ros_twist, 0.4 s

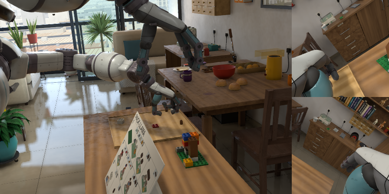R 602 -347 501, 0 0 -100, 100 0 0, 119, tips 21 -14 152, 30 130 154, 6 130 155. L 752 286 120, 0 -1 -100, -100 3 0, 26, tips 24 -25 133, 25 -90 135, 9 -54 93. Base. Camera 391 -1149 684, 17 94 -30, 98 -21 -7

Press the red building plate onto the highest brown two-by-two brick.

right_twist: {linear: {x: 0.000, y: 0.000, z: 0.000}, angular: {x: 0.00, y: 0.00, z: 0.00}}
right_gripper: {position: 0.119}
right_thumb: {thumb_x: 0.000, thumb_y: 0.000, thumb_z: 0.000}
right_index: {index_x: 0.000, index_y: 0.000, index_z: 0.000}
right_middle: {middle_x: 0.000, middle_y: 0.000, middle_z: 0.000}
left_twist: {linear: {x: -0.035, y: 0.168, z: -0.057}, angular: {x: 0.00, y: 0.00, z: -0.02}}
left_gripper: {position: 0.024}
left_thumb: {thumb_x: 0.000, thumb_y: 0.000, thumb_z: 0.000}
left_index: {index_x: 0.000, index_y: 0.005, index_z: 0.001}
left_middle: {middle_x: -0.002, middle_y: -0.001, middle_z: 0.001}
cmd_vel: {linear: {x: 0.000, y: 0.000}, angular: {z: 0.000}}
